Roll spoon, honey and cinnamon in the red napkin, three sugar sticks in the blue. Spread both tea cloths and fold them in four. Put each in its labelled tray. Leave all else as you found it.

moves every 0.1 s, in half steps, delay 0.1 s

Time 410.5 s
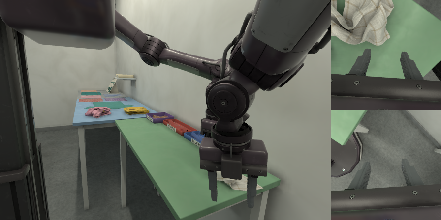C513 R537567325516598508593488466057e515468251 L543573388499600500436500423055e485483430

hold
hold
hold
L504510500500496500497
R498498502 L508524506500494500500
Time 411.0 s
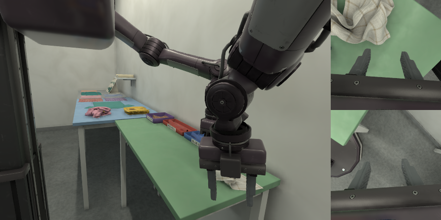C513 R537567325516598508593488466057e515467251 L544574388499600500437500422055e486483429

L506530508500494498500
L506530506500492498500
L504530504500492498495
L504530502500492498500
L504530502
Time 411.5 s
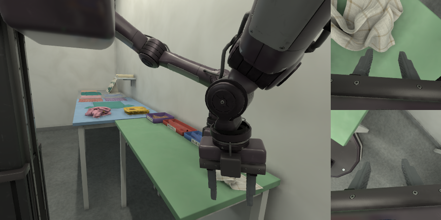C513 R537567326516598508593488466057e515468251 L546583389500600500443500418047e486485423

L502530502500498500500
L500534500500498500500
L500532500
L498518502500498498500
hold
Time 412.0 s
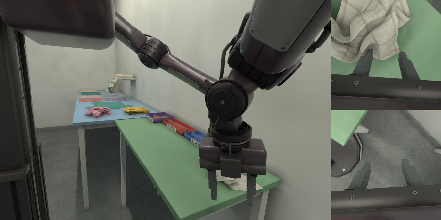C513 R537567325516598508593488466057e515468251 L547591389500600501445500417047e486486416

hold
hold
hold
Le500502490
Le494510496
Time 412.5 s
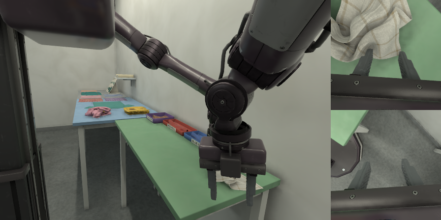C513 R537567325516598508593488466057e515468251 L547591389500600500445501417047e486486416

L496498500e488518498
Le486520498
Le484520498
Le482522498
Le482522496
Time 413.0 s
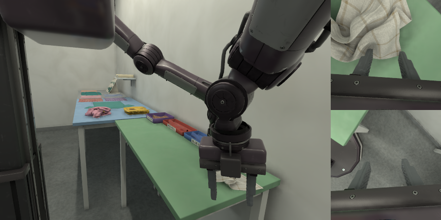C513 R537567326516598508593488466057e515468251 L547591389500600500445500417047e481493417

Le482522496
Le480522494
L496498502500500500500e480520492
L496502502e490510492
L498506502e500500494
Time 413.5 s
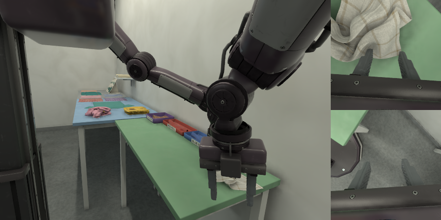C513 R537567325516598508593488466057e515468251 L547592390500600500445500417047e475498416

L498508502
L498508504
L498508504
L498508504498500500500
L496508504
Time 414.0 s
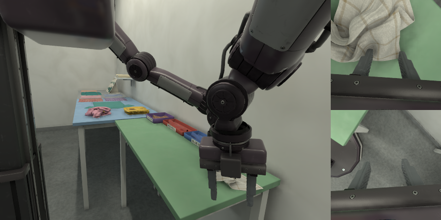C513 R537567325516598508593488466057e515468251 L547594390500600500445500417047e476498415

L498506502
L498504502500500500497
hold
hold
L496502502500500500496
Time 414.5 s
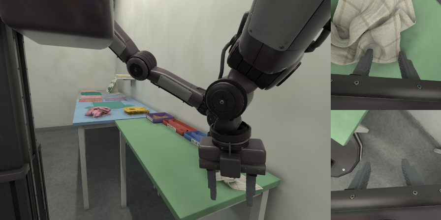C513 R537567325516598508593488466057e515468251 L547595391500600500445500417047e477497415

L494502502500500500509
hold
hold
L494502500498500502497
hold
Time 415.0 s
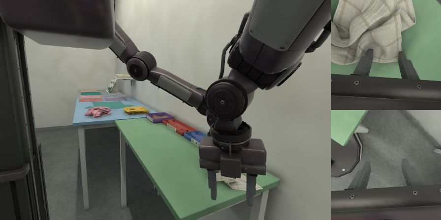C513 R537567325516598508593488466057e515468251 L548595391500600500445500417046e477497415

hold
L494502502498500500494
hold
hold
hold
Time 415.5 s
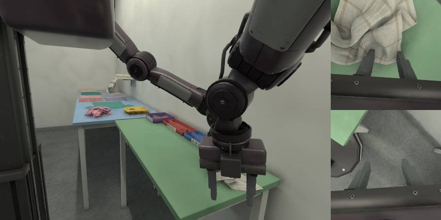C513 R537567326516598508593488466057e515468251 L548595391500600500445500417040e476498415

L494502500500500502494
hold
hold
hold
L492502498498500500494
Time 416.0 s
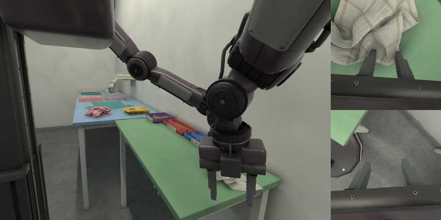C513 R537567325516598508593488466057e515468251 L548595391500600500445500417034e477497415

hold
L494502500
hold
L494502500500500502495
hold
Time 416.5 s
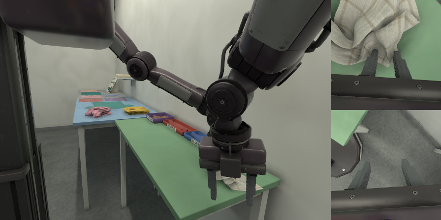C513 R537567325516598508593488466057e515468251 L548595391500600500445500416024e477497415

L494502500498500500497
hold
L492502500
L492502500500500502496
hold
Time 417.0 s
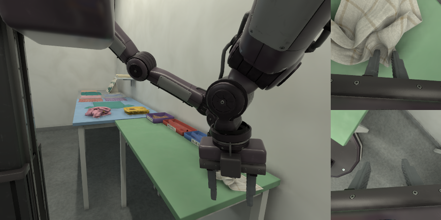C513 R537567326516598508593488466057e515468251 L548595391500600500445500416017e476498415

hold
L494502500498502500494
hold
hold
L494502500500500502496
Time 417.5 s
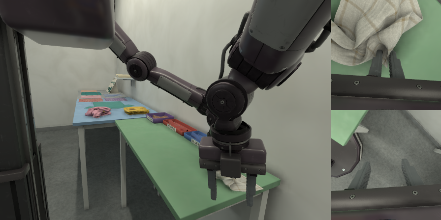C513 R537567325516598508593488466057e515468251 L548595391501600500444500417012e476498415

hold
hold
hold
L494504500498500500495
L494504500498500500495
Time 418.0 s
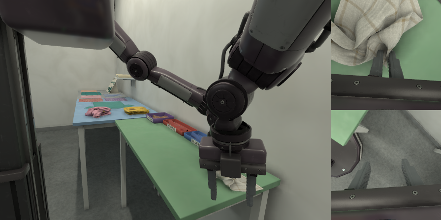C513 R537567325516598508593488466057e515468251 L548595391500600500444500417003e476497415

hold
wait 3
L482488496500504502500
L470474492500512502500
L466474492500516500500
L462484492500516500500
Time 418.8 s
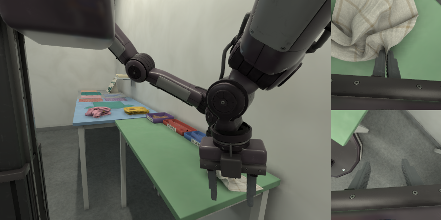C513 R537567325516598508593488466057e515468251 L544592389500600500440500420003e472501419

L458490490498518500500
L456492490498518500500
L456494490500518500500
L456496492500518500500
L456496494500518500500
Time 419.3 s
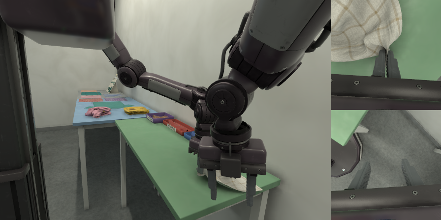C513 R537567325516598508593488466057e515468251 L533590387500600500427500432003e463506423

L458496496500518500500
L462496498500522500500
L462498502500528500500
L462498508500530502500
L460498510500528502500
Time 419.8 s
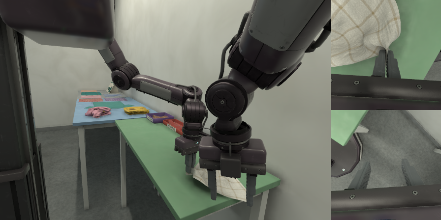C513 R537567325516598508593488466057e515468251 L522589386500600500414500449003e457508428

L460496512500528500500
L460496514500530500500
L464498518500528500500
L466500520500528500500
L468500522500530500500
